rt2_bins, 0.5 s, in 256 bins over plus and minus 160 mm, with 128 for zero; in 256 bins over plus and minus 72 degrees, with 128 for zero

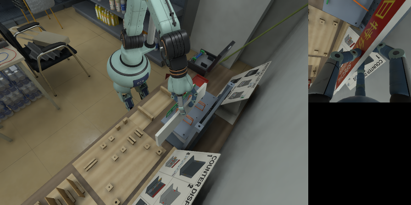R 535 -152 383, 38 1 -93, 91 15 38, 27, tips 0 -4 145, 25 18 147, -25 18 147. Base. Camera 703 -486 898, -41 41 -82, 65 76 5

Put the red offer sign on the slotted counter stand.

0 126 215 157 128 139 128 232 128 128 128 128 128 128 128 128 128 128 128 128
